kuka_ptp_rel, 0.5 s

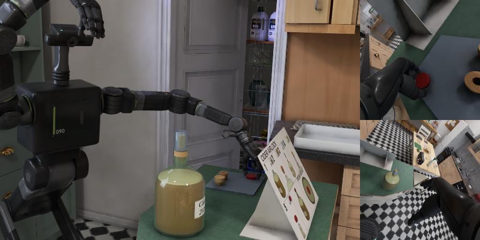R joints 154 17 -76 68 -77 115 -123, 364 -65 600, 0 0 -100, 100 0 0, 96, tips 15 -12 123, 21 106 124, 4 106 125, -13 107 122, -28 104 102. L joints 79 79 -87 64 108 -41 -25, 504 622 23, 0 0 -100, -100 2 0, 30, tips 15 -15 124, 15 -77 125, 7 -44 74, -10 -40 66, -21 -39 60. Torso joints 222. Base. Camera 1549 -791 627, -71 67 -21, 68 73 2

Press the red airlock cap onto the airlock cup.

L: PTP_REL {A1 0.75, A2 0.39, A3 0.35, A4 0.47, A5 -0.80, A6 -0.97, A7 0.63}
L: GRIP(12.1)
L: SET_thumb({thumb_x 0.9, thumb_y -11.3, thumb_z -0.9})
L: SET_index({index_x 1.0, index_y 10.6, index_z -1.8})
L: SET_middle({middle_x 0.0, middle_y -0.2, middle_z -4.3})
L: SET_ring({ring_x 0.0, ring_y -0.3, ring_z -4.2})
L: SET_little({little_x 1.1, little_y -0.3, little_z -3.9})
